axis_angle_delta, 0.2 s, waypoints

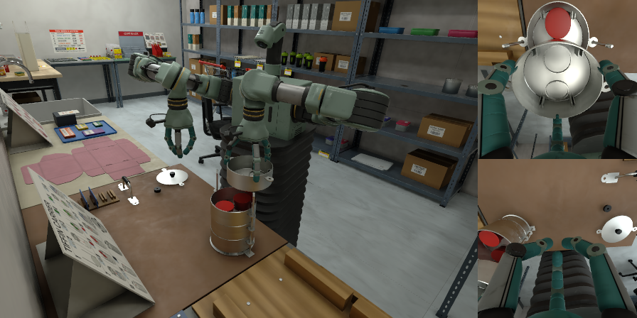R 451 -83 1110, 0 0 -100, -76 -66 0, 17, tips 0 -17 146, 14 8 146, -14 8 146. L 384 148 1110, 0 0 -100, 29 -96 0, 134, tips 0 76 148, 65 -37 148, -65 -37 148. Base. Camera 1037 555 1499, -74 -51 -43, -58 81 4

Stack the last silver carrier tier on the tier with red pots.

right position: 0.0 0.0 0.0; rotation: 0.99 0.10 -0.11 0.1; gripper: 1.7; thumb: 0.0 0.0 0.0; index: 0.0 0.0 0.0; middle: 0.0 0.0 0.0
left position: 3.0 -0.7 -0.2; gripper: 12.0; thumb: 0.0 -1.7 0.3; index: -2.2 1.2 0.4; middle: 2.2 1.3 0.4
base: 0.0 0.0 0.0
